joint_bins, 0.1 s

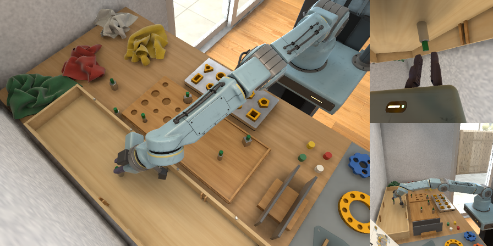R joints 0 73 -20 30 -32 51 41, 883 -153 77, 53 -51 -67, 70 72 0, 19. Torso joints 456. Base. Camera 918 157 737, -35 -36 -87, -68 73 -3

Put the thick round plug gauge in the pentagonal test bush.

126 127 125 136 127 119 137 66 128 128 128 128
